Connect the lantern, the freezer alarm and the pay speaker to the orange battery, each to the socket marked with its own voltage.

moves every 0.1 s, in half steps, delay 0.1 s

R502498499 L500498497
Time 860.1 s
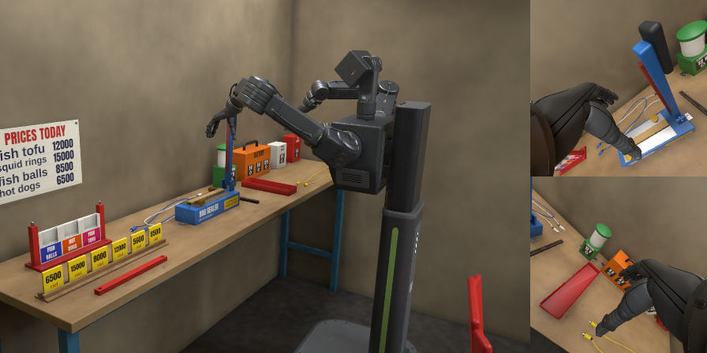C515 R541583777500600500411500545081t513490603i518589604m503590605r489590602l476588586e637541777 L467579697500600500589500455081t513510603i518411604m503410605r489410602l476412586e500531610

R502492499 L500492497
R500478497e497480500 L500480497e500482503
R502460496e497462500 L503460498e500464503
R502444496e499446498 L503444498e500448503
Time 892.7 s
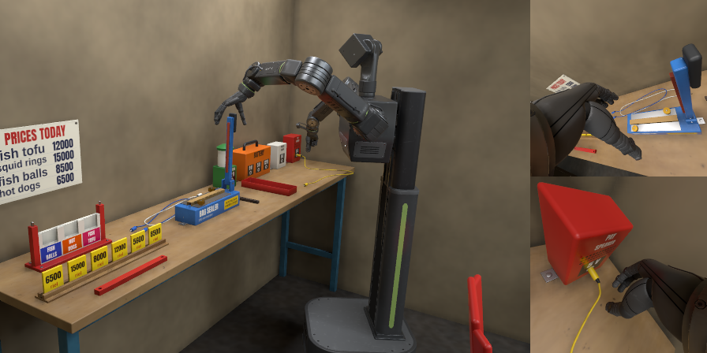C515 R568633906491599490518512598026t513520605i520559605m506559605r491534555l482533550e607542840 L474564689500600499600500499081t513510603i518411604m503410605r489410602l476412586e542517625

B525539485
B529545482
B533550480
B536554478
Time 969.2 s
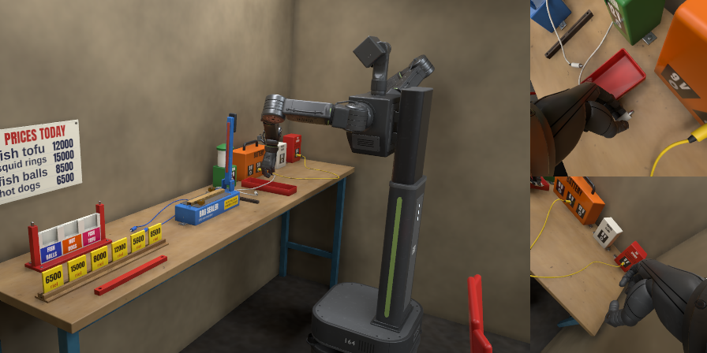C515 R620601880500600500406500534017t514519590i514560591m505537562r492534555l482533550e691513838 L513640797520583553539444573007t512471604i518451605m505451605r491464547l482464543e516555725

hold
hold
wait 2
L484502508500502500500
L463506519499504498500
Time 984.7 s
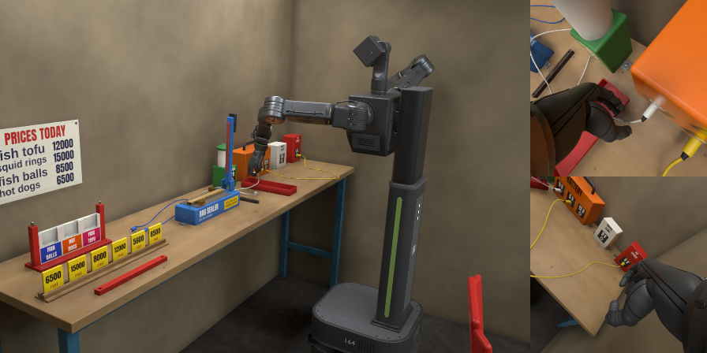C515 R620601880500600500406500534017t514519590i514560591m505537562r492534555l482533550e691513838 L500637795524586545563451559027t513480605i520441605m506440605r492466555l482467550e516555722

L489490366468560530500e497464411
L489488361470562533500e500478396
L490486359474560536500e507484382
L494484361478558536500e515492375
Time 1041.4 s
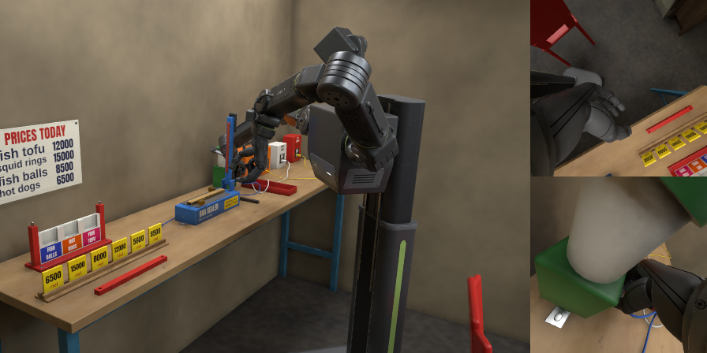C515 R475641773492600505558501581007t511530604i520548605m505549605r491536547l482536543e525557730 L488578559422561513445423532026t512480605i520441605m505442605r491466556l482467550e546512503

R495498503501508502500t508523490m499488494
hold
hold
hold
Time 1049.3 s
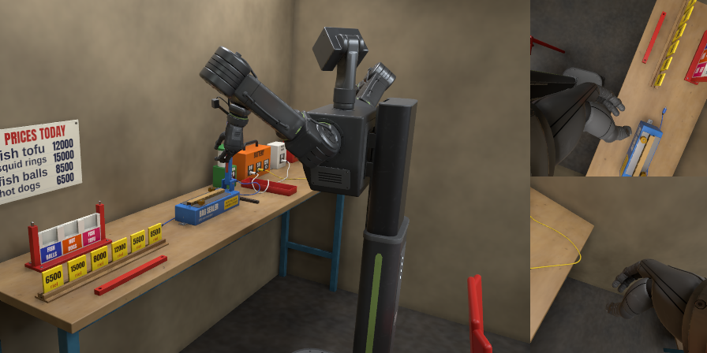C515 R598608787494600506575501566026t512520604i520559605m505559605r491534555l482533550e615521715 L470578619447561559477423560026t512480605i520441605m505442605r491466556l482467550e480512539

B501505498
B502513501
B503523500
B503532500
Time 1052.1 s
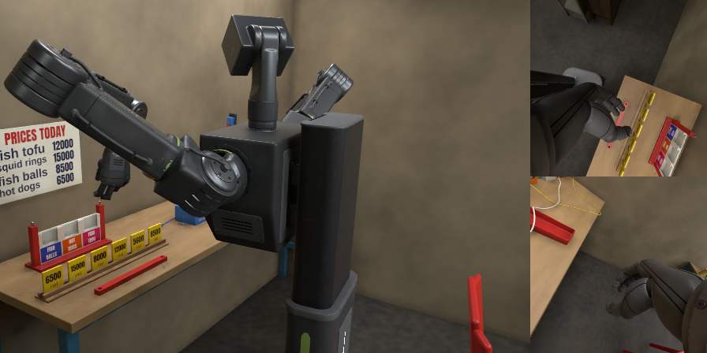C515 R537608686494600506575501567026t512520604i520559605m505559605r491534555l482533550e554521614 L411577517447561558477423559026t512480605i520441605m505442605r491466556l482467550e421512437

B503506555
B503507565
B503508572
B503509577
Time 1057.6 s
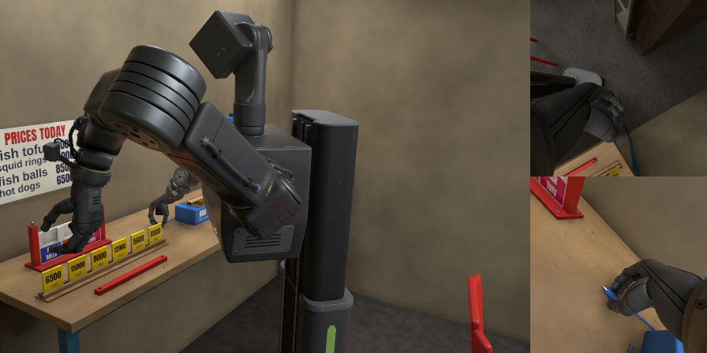C515 R417650645498600495406500533018t513524605i520555605m505555605r491534555l482533550e491559613 L417578440422561514445423533026t512480605i520441605m505442605r491466556l482467550e474512383

R504500498
Rt500503500i500498500m500497500
R502498499t500505500i500495500m500494500
R502500499t500505500
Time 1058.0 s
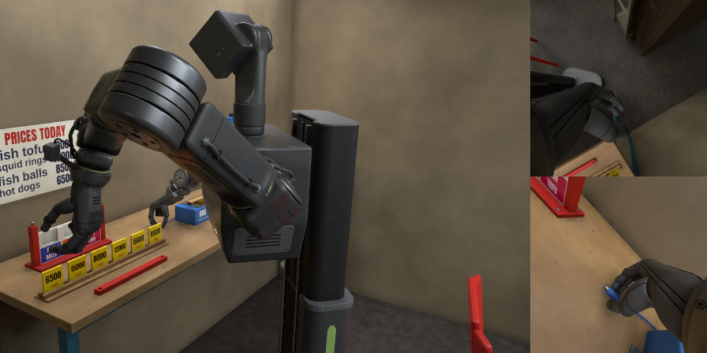C515 R417650645498600495406500533016t513525605i520554605m505554606r491534555l482533550e491559613 L417578439422561514445423532026t512480605i520441605m505442605r491466556l482467550e474512383

Rt500505500i500495500m500494500
Rt500500499i499500500m500494500
Rt500502499i500499499m500498499
Rt501511496i499495498m500496497r500500499l501500499
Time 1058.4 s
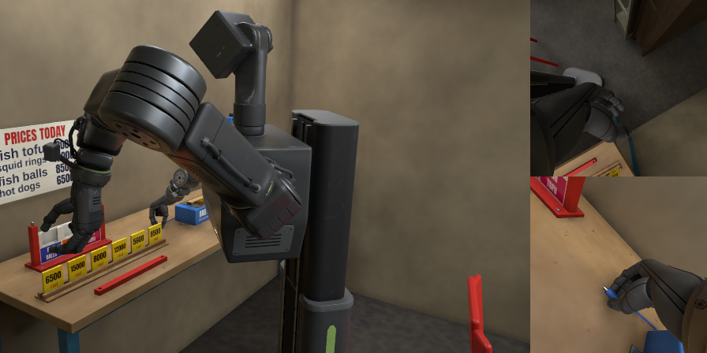C515 R417650645498600495406500533011t513526605i520551606m505548606r491534555l482533550e491560613 L417578439422561514445423532026t512480605i520441605m505442605r491466556l482467550e474512383

Rt502521493i499490497m499493496r500500497l501500498
Rt502526490i498488496m499490495
Rt502524490m499489495l501500498
R502500499r500500498l500500498
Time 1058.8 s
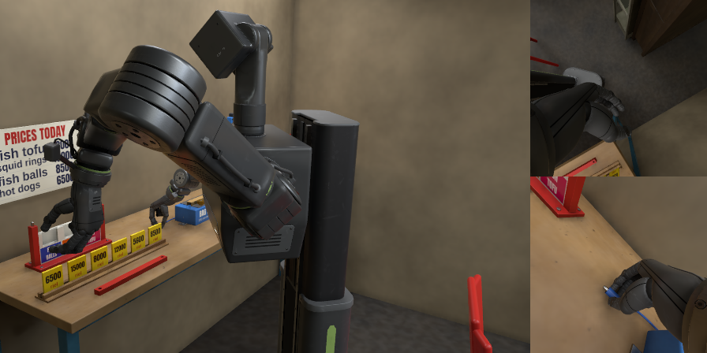C515 R417650645498600495406500533007t513529604i520550605m505548605r492534553l483533548e491560613 L417578439422561514445423532026t512480605i520441605m505442605r491466556l482467550e474512383

Ri498488495m500488494r500500498
R502502499r500500498l500500498
hold
Rr500500498l500501498
hold
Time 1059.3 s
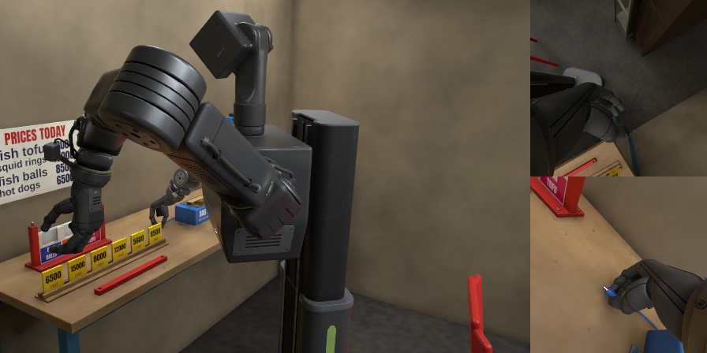C515 R417650645498600495406500533007t513529604i520550605m507548605r492534551l482533546e491560613 L417578439422561514445423532026t512480605i520441605m505442605r491466556l482467550e474512383

hold
R502476499i498489496r500501498l500501499
R502448499
R501408502500502500500
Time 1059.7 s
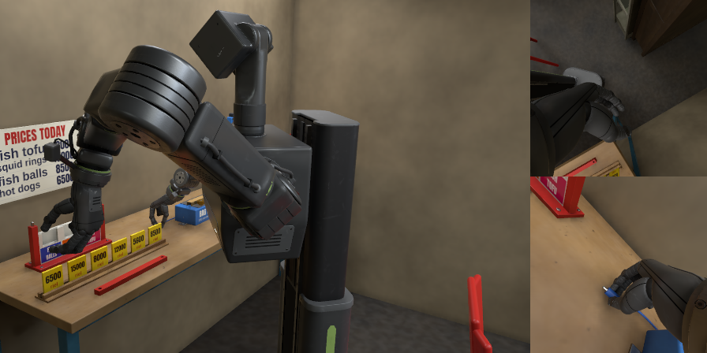C515 R417649645498600495406500533007t513529604i520549605m507548605r492535548l482534544e491559613 L417578440422561514445423533026t512480605i520441605m505442605r491466556l482467550e474512383

R501380502500504500500
R498356505499506498500
R496344509499508498500
R494338514498510496500t503523490r500501499l500501499
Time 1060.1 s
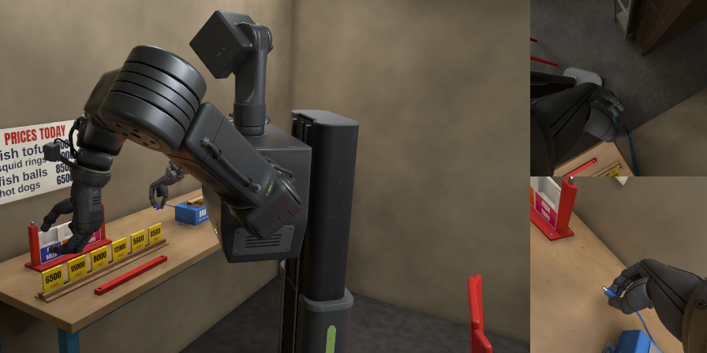C515 R417629646499600495406500535007t513529604i521549605m507548605r492535548l482535544e495548612 L417578439422561514445423532026t512480605i520441605m505442605r491466556l482467550e474512383

R492336520498514496500
R492336524495520496500e505434479
R491338527495524496500e494434480
R490338530495530494500
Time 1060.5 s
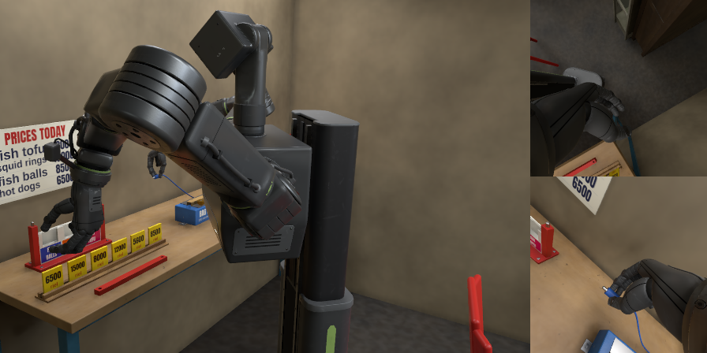C515 R416602649501600494410503544007t513529604i521549605m507548605r492536547l481536543e499536609 L417578439422561514445423533026t512480605i520441605m505442605r491466556l482467550e474512383

R487340531495534494500
R487340536491546491500
R486346534488556490500
R488370529487564489500t504523490
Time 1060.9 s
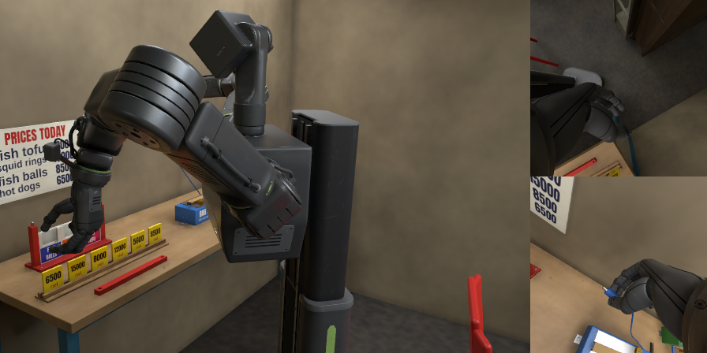C515 R413572656504599488425511565007t513529604i521549605m507548605r492536547l481536543e492523605 L417578439422561514445423533026t512480605i520441605m505442605r491466556l482467550e474512383

R491400518486564489500e428446478
R496438509486556491500
R499466503490544494500
R502486499494526496500
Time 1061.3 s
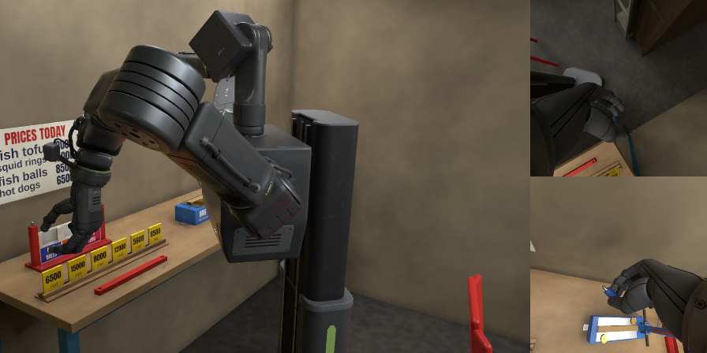C515 R412560658505598480448520583007t514529604i521549605m507548605r492536547l481536543e483517602 L417578439422561514445423532026t512480605i520441605m505442605r491466556l482467550e474512383

R504494498497514499500
hold
hold
hold
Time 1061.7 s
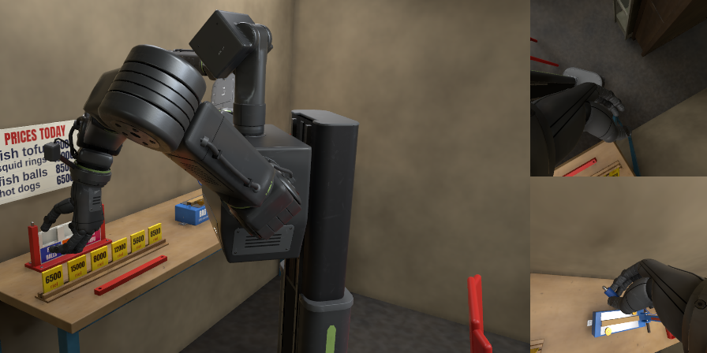C515 R412559658504597478456522587007t514529604i521549605m507548605r492536547l481536543e480515601 L417578439422561514445423533026t512480605i520441605m505442605r491466556l482467550e474512383

hold
B498497499
B496493498
B492487497
B489482496
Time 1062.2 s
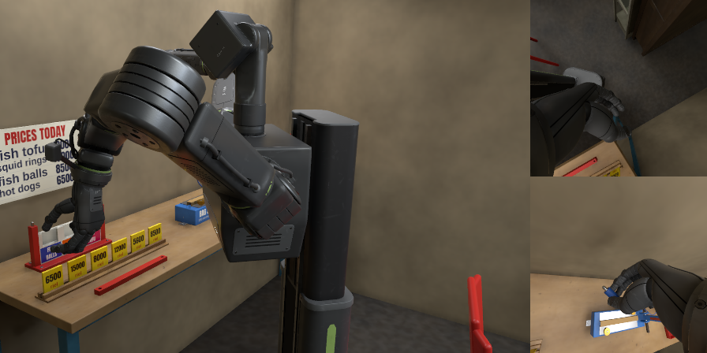C515 R413559660504597478456521587007t514529604i521549605m507548605r492536547l481536543e481515603 L417578441422561514445423532026t512480605i520441605m505442605r491466556l482467550e474512384

B485476495
B482471494
B479467493
B476463491
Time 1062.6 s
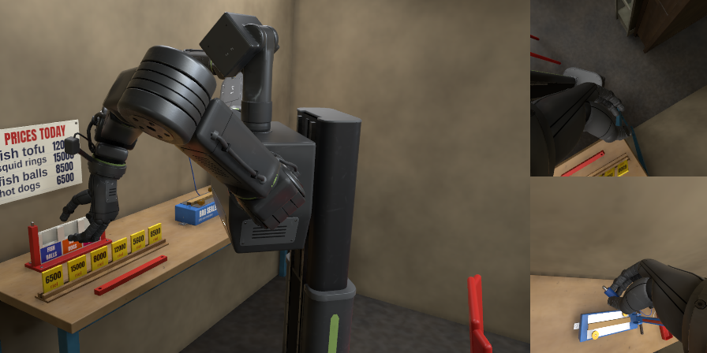C515 R420559676503597478458522588007t514529604i521549605m507548605r492536547l481536543e488515618 L421578457423561516446423534026t512480605i520441605m505442605r491466556l482467550e477512399

Rt504523490m497488493 B473458490
B471453489
B469450489
Rm499489495 B466447488
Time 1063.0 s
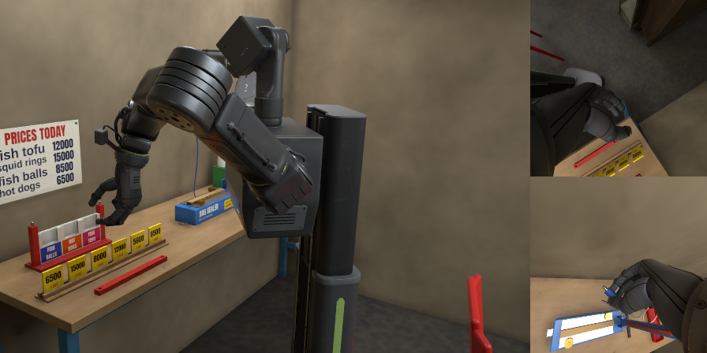C515 R433559699502597478461522589007t514529604i520550605m504548605r492536547l481536543e499515640 L426578481423561518447423535026t512480605i520441605m505442605r491466556l482467550e481512422

B464444487
B462441487
B461439486
Rm501491495 B460438486
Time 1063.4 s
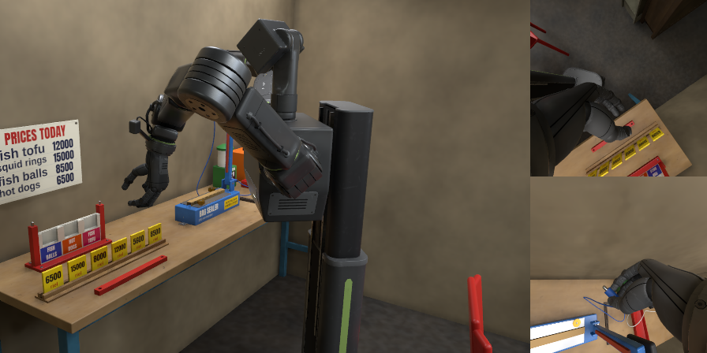C515 R447559725502597477464522591007t514529604i520550605m503547605r492536547l481536543e509515660 L434578507424561520448423537026t512480605i520441605m505442605r491466556l482467550e485512443

B460436485
B459435485
B458435485
B458435486
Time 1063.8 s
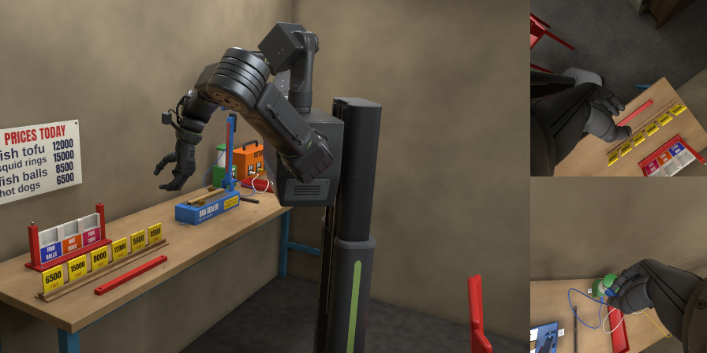C515 R469559762501597477468522592007t514529604i520550605m504547605r492536547l481536543e531515697 L446578545425561524450423540026t512480605i520441605m505442605r491466556l482467550e495512481

B459436486
B460437485
Rt502523490i497488495 B460438485
B461439486
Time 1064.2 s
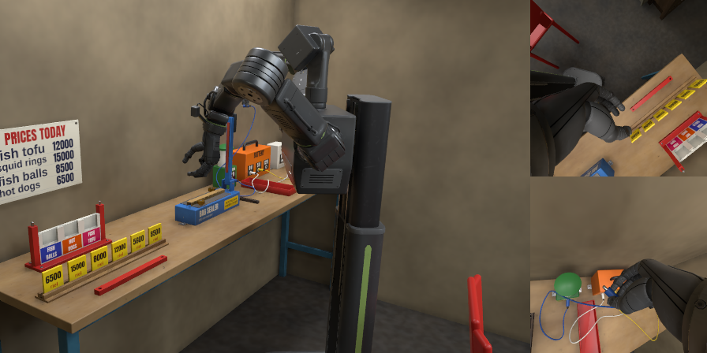C515 R488559790500597477472522593007t514529604i520550605m504547605r492536547l481536543e544515719 L456578573426561527451423541026t512480605i520441605m505442605r491466556l482467550e502512504

B463442487
B465445488
B467448488
B469451489
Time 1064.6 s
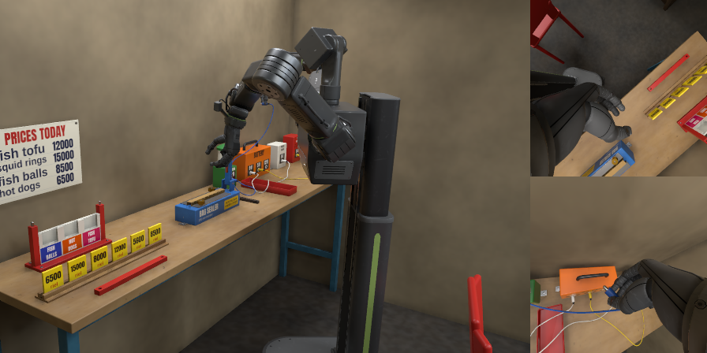C515 R511559820499597477475522594007t514529604i519550605m504547605r492536547l481536543e566515750 L470578605427561530453423543026t512480605i520441605m505442605r491466556l482467550e514512538

B472455490
B474459491
Rt501523490 B477463491
B480468492
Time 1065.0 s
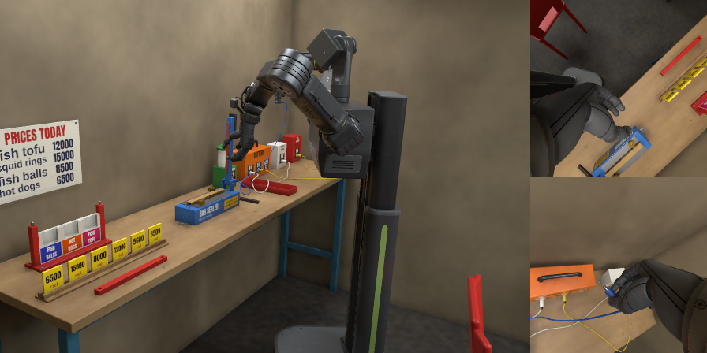C515 R526559840498597477478522595007t514529604i519550605m504547605r492536547l481536543e580515768 L479578626428561532454423545026t512480605i520441605m505442605r491466556l482467550e521512557

B483473494
B486478496
B489484497
B493489497
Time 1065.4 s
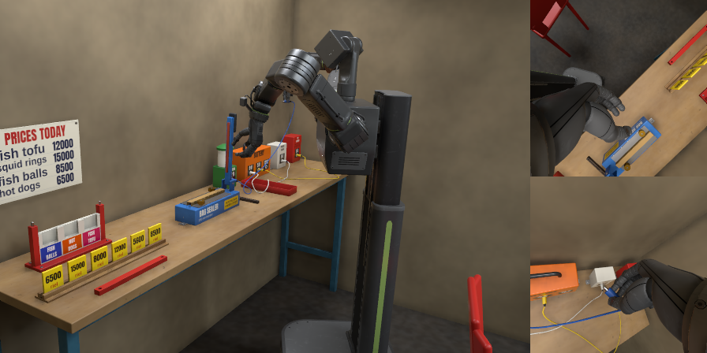C515 R534559849498597477479522595007t513529604i519550605m504548605r492536547l481536543e586515776 L484578637428561533455423545026t512480605i520441605m505442605r491466556l482467550e525512566

B497494498
hold
hold
hold
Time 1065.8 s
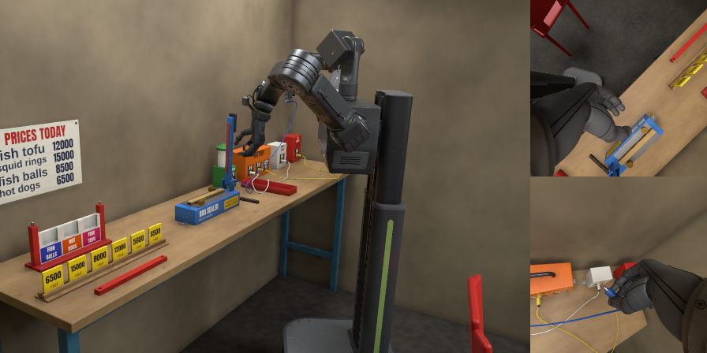C515 R536559852498597477480522595007t513529604i519550605m504548605r492536547l481536543e588515779 L485578639428561533455423545026t512480605i520441605m505442605r491466556l482467550e527512570

hold
hold
hold
hold
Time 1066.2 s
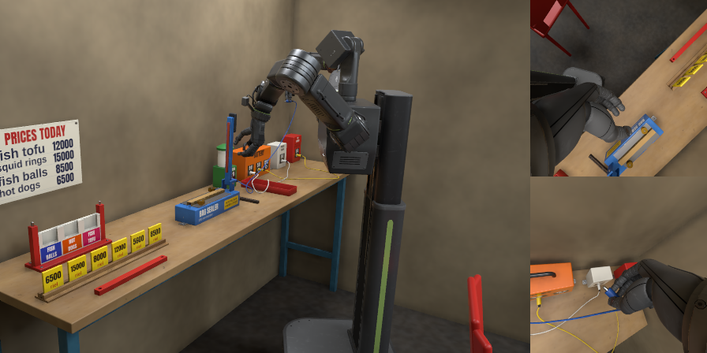C515 R536559852498597477480522595007t513529604i519550605m504548605r492536547l481536543e588515780 L485578639428561533455423545026t512480605i520441605m505442605r491466556l482467550e526512570

hold
R502482490497506500500
R501474483496516501500t501522490
R500506470492530500500
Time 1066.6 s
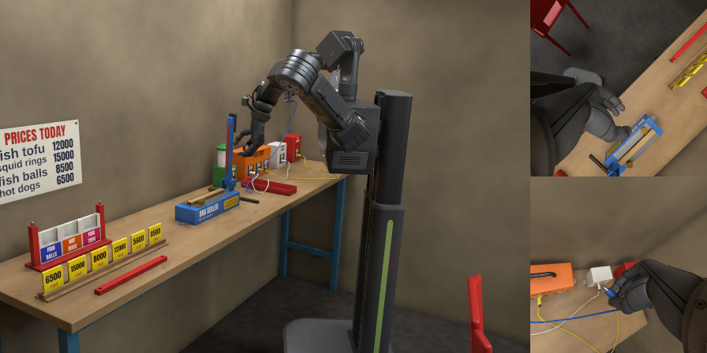C515 R536558851497597477481522596007t513529604i519550605m504548605r492536547l481536543e588515779 L485578639428561533455423545026t512480605i520441605m505442605r491466556l482467550e526512570

R499554457489542499500
R501602450487548501500
R501626450486548502500e496492496
R504638453487546504500
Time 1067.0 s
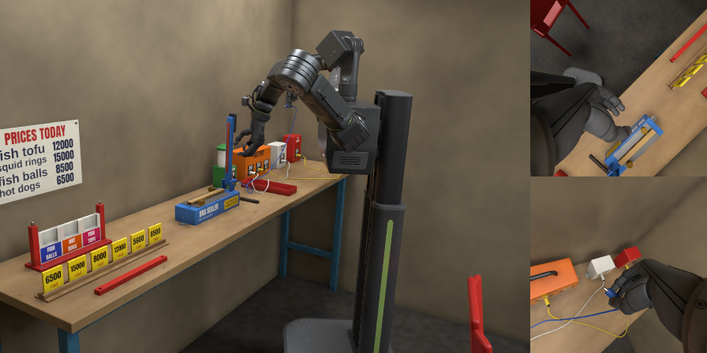C515 R535567845491596472504528596007t512529604i519550605m504548605r492536547l481536543e588512777 L485578639428561533455423545026t512480605i520441605m505442605r491466556l482467550e526512570

R507640456487542504500
R506642459490538504500
R508642461490536504500
R505642463491532502500
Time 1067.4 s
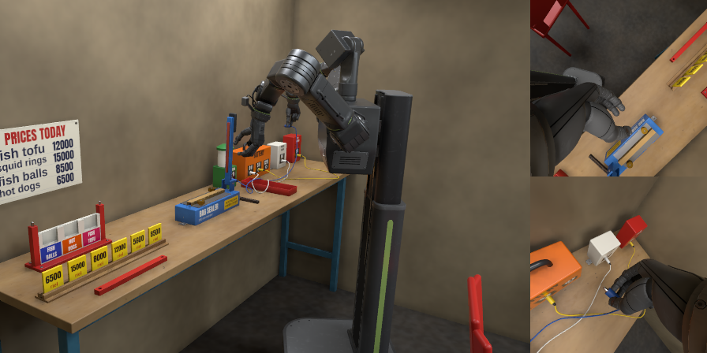C515 R535591838482593469526535590007t512529604i519549605m504548605r492536547l481536543e586513778 L485578639428561533455423545026t512480605i520441605m505442605r491466556l482467550e526512570

R505642466491530502500e457534530
R503644470493528504500
R500642473493526504500
R495632480496520504500
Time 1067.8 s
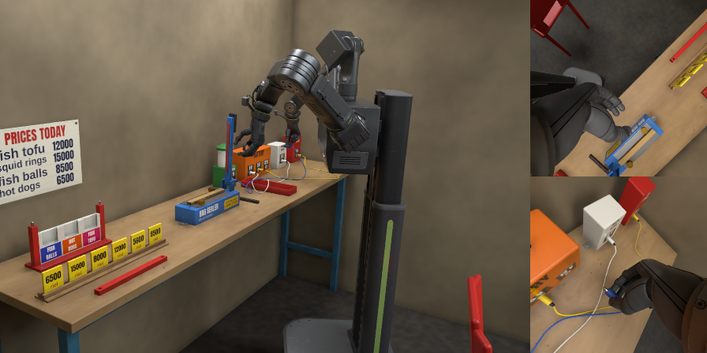C515 R535616832475591468540540582007t512529604i519549605m504548605r492536547l481536543e580518783 L485578639428561533455423545026t512480605i520441605m505442605r491466556l482467550e526512570

R492618488497516503500
R490592495
R490564501
R493536501501502501500
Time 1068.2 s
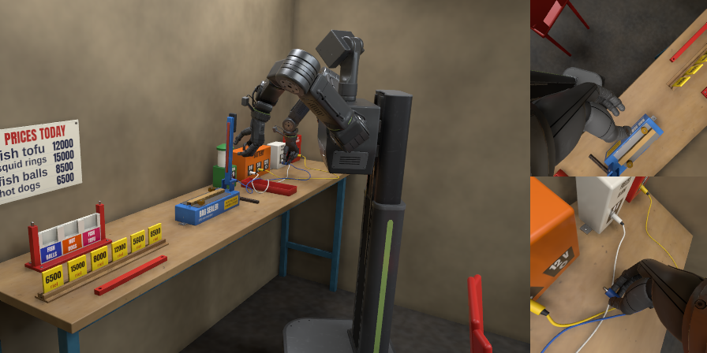C515 R533636831471590468547543577007t512529604i519549605m504548605r492536547l481536543e573531790 L485578639428561533455423545026t512480605i520441605m505442605r491466556l482467550e526512570

R496518501
R497506500
R500502500
hold
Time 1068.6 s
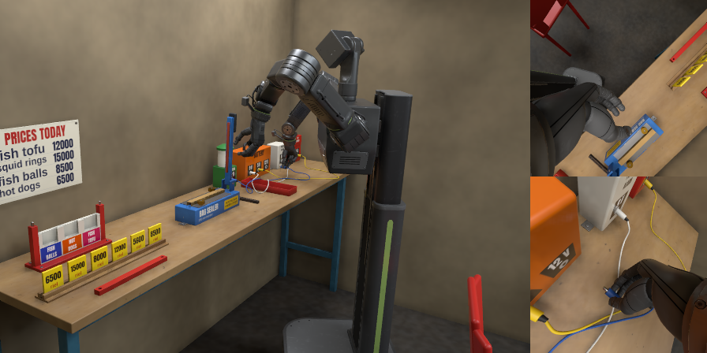C515 R532639831470590468547543577007t512529604i519549605m504548605r492536547l481536543e572533791 L485578639428561533455423545026t512480605i520441605m505442605r491466556l482467550e526512570

hold
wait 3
R484502506499498499500
R465508518499494499500
R440514529499490499500
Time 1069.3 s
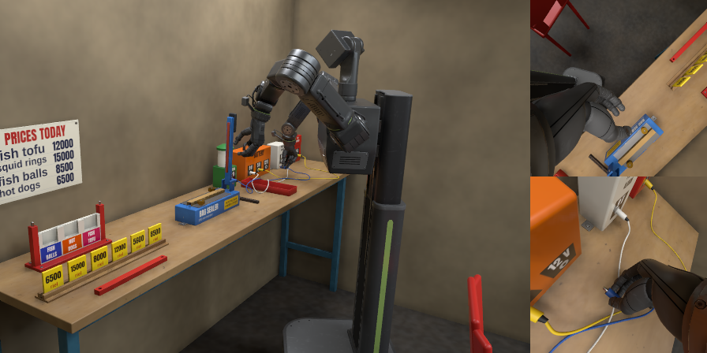C515 R532639832471590468547543578007t512529604i519549605m504548605r492536547l481536543e572534791 L485578639428561533455423545026t512480605i520441605m505442605r491466556l482467550e526512570

R429514537500488497500
R434510535
R450504528
R472500517
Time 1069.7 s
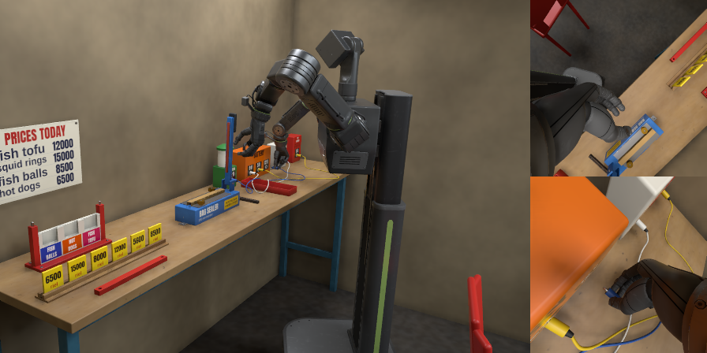C515 R521641837474590466543542580007t512529604i519549605m504548605r492536547l481536543e569545794 L485578639428561533455423545026t512480605i520441605m505442605r491466556l482467550e526512570

hold
hold
hold
hold
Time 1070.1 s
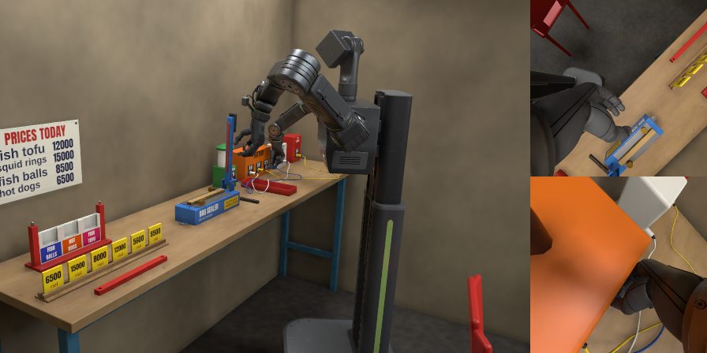C515 R518642839474590466543542580007t512529604i519549605m504548605r492536547l481536543e568550794 L485578639428561533455423545026t512480605i520441605m505442605r491466556l482467550e526512570

hold
R497496500500498503500
R494496500
R491496502
R493498504
R493498504500502500500
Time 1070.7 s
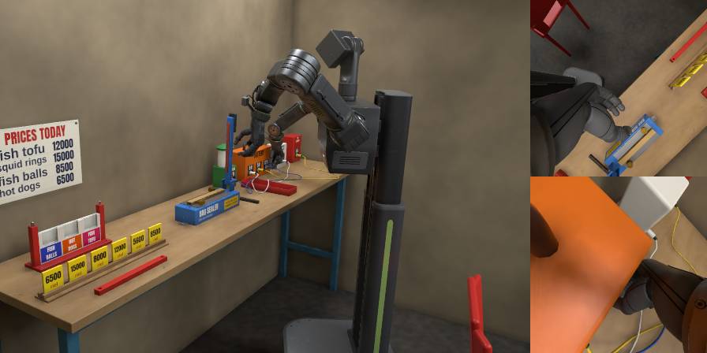C515 R517641840474590466542543580007t512529604i519549605m504548605r492536547l481536543e568550794 L485578639428561533455423545026t512480605i520441605m505442605r491466556l482467550e526512570

R494500503500504500500
R491498502500508500500t503521491i499488495m500489494
R491498502499512501500
hold
